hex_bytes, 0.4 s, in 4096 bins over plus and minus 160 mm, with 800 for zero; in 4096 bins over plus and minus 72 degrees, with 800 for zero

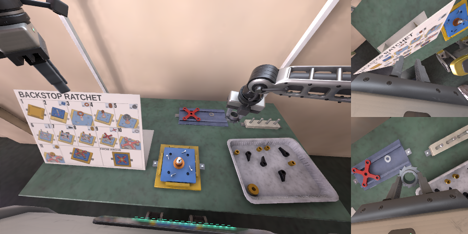R 256 381 334, 9 97 24, 95 -1 -31, 41. L -282 169 248, 0 100 0, 63 0 -78, 30. Base. Head 4 50. Camera 500, 0 77 64, 100 0 0

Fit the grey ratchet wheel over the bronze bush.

44954470780C8057DFB77800800800800800800BB1800800800800800
